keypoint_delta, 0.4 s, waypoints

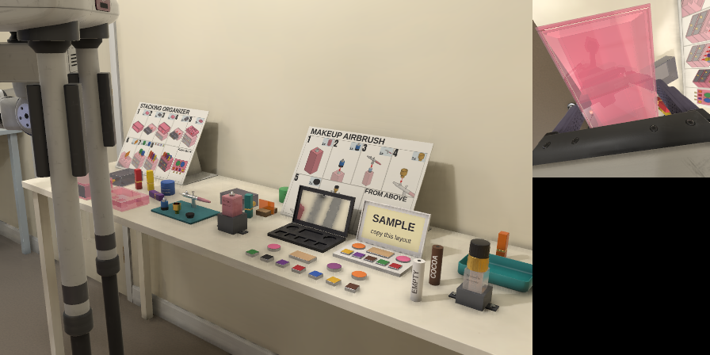R -688 404 1892, 20 96 18, 71 -27 66, 108. Base. Camera 1364, 0 27 96, 100 -1 0

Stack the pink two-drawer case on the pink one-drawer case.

R562520443513497501479503507 B500500500
